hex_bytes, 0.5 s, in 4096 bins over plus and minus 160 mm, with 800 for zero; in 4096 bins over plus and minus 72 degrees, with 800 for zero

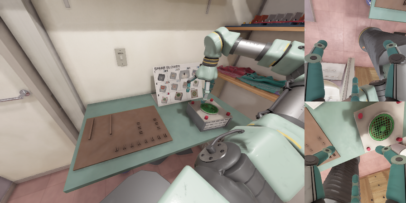R 250 282 456, 0 100 0, 80 0 -60, 110, tips 0 -63 146, 55 31 146, -55 31 147. L -395 180 -45, 0 100 0, 58 0 81, 142, tips 0 82 147, 71 -41 147, -71 -41 147. Base. Head -42 36. Camera 527, 0 59 81, 100 0 0

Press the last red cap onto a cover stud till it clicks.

done
